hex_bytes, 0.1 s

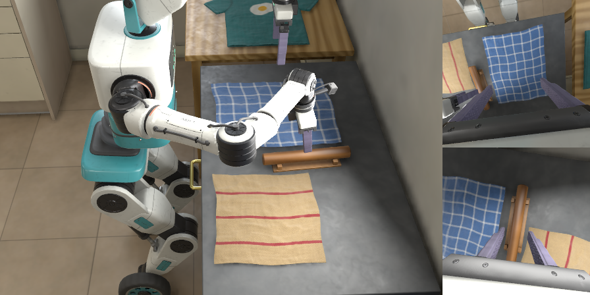R 239 1085 1080, 15 98 15, 12 13 -98, 62. L 167 918 1322, 0 100 0, -2 0 100, 128. Base. Camera 1962, -1 72 70, 100 1 0

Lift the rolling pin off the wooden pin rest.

80080080080080080084A800800800800800800000800800800
